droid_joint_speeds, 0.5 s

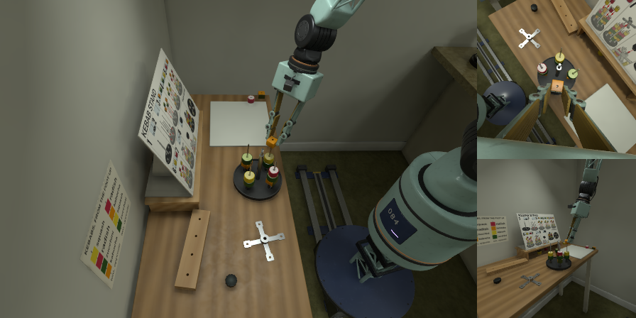R joints 46 26 133 44 25 -121, 485 -329 189, 25 17 -95, 57 -82 0, 30. Torso joints 158. Base. Camera 821 286 874, -20 -61 -77, -96 26 5

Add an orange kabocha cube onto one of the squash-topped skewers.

[0.00, 0.10, 0.03, 0.21, -0.09, -0.23, 1.00, 0.000, 0.000, 0.000, 0.000]
